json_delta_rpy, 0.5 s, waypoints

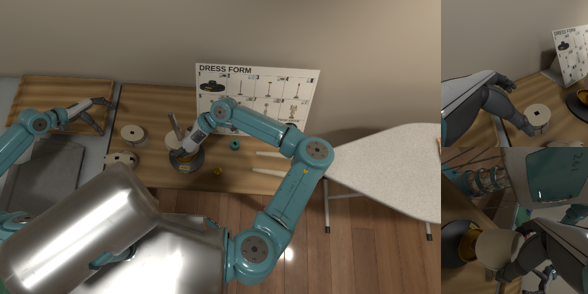R 400 -18 173, 27 55 -79, -90 44 0, 85, tips 15 -3 124, 24 97 126, 6 97 125. L 467 261 165, -9 -57 -82, -99 17 -1, 87, tips 15 5 125, 23 -97 126, 6 -98 125. Base. Camera 70 -178 1095, 33 3 -95, 7 -100 -1

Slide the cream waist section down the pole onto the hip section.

{"right": {"position": {"x": -13.8, "y": -28.0, "z": 30.4}, "rotation": {"roll": 0.0, "pitch": 0.0, "yaw": 0.1}, "grip": 1.00, "thumb": {"thumb_x": 0.0, "thumb_y": -9.3, "thumb_z": -1.0}, "index": {"index_x": 0.0, "index_y": 8.4, "index_z": -1.0}, "middle": {"middle_x": 0.0, "middle_y": 9.3, "middle_z": 0.0}}, "left": {"position": {"x": 1.2, "y": -25.0, "z": -68.3}, "rotation": {"roll": 0.5, "pitch": 0.1, "yaw": 0.5}, "grip": 0.88, "thumb": {"thumb_x": 0.1, "thumb_y": -2.7, "thumb_z": 0.3}, "index": {"index_x": 0.0, "index_y": 1.5, "index_z": -0.1}, "middle": {"middle_x": 0.0, "middle_y": 2.5, "middle_z": 0.0}}, "base": {"forward": -0.2, "left": -0.1, "turn_left": 0.0}}
